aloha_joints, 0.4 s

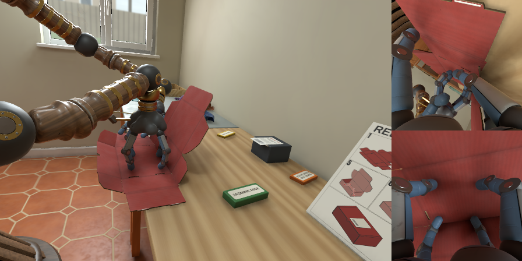R joints 29 31 -71 97 30 -105 9, 606 -34 21, 1 1 -100, 78 62 2, 114, tips 0 -68 178, 67 0 178, -1 66 179, -66 0 178. L joints 46 61 -101 67 117 -80 -113, 620 163 40, -41 -64 -64, 41 50 -76, 15, tips 0 0 178, 112 5 179, 0 -34 132, -92 4 179. Torso joints 406. Base. Camera 495 -756 380, 35 88 -31, 94 -34 10
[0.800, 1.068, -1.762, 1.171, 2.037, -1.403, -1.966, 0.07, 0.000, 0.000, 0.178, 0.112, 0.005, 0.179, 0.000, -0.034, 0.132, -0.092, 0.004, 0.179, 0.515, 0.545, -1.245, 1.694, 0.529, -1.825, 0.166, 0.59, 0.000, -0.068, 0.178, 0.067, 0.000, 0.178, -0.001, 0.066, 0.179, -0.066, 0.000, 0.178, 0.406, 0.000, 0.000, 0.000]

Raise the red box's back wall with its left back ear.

[0.809, 1.068, -1.764, 1.186, 2.033, -1.396, -1.960, 0.07, 0.000, -0.001, 0.178, 0.112, 0.006, 0.179, 0.000, -0.034, 0.133, -0.101, -0.009, 0.177, 0.585, 0.497, -1.281, 1.737, 0.486, -1.769, 0.125, 0.56, 0.000, -0.068, 0.178, 0.069, 0.000, 0.178, 0.000, 0.061, 0.180, -0.068, 0.000, 0.179, 0.405, 0.000, 0.000, 0.000]
